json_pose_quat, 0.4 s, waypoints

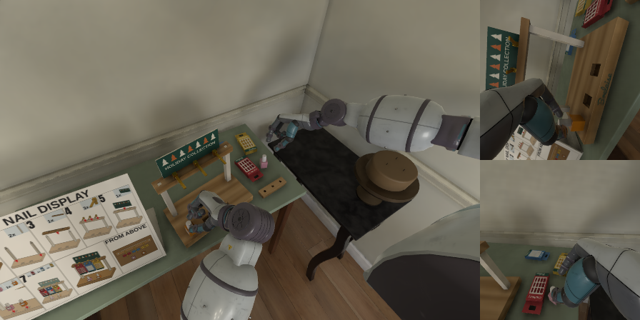R 643 -381 911, -6 58 -81, 100 8 -1, 19, tips 21 31 153, 22 85 155, 9 54 93. L 461 -2 880, 10 69 -72, -99 5 -9, 10, tips 21 -37 153, 23 -78 155, 9 -55 80. Base. Camera 141 -29 1510, 60 -25 -76, -38 -92 0
{"right": {"position": [0.643, -0.381, 0.911], "rotation": [0.229, -0.646, -0.699, -0.203], "gripper": 0.019, "thumb": [0.021, 0.031, 0.153], "index": [0.022, 0.085, 0.155], "middle": [0.009, 0.054, 0.093]}, "left": {"position": [0.461, -0.002, 0.880], "rotation": [0.301, -0.649, 0.661, 0.226], "gripper": 0.010, "thumb": [0.021, -0.037, 0.153], "index": [0.023, -0.078, 0.155], "middle": [0.009, -0.055, 0.080]}, "base": [0.000, 0.000, 0.000]}

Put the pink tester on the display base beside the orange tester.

{"right": {"position": [0.644, -0.372, 0.881], "rotation": [0.221, -0.650, -0.699, -0.199], "middle": [0.008, 0.054, 0.093]}, "left": {"position": [0.417, -0.020, 0.897], "rotation": [0.240, -0.676, 0.676, 0.167], "gripper": 0.016, "thumb": [0.021, -0.033, 0.153], "index": [0.023, -0.083, 0.154], "middle": [0.009, -0.055, 0.090]}}
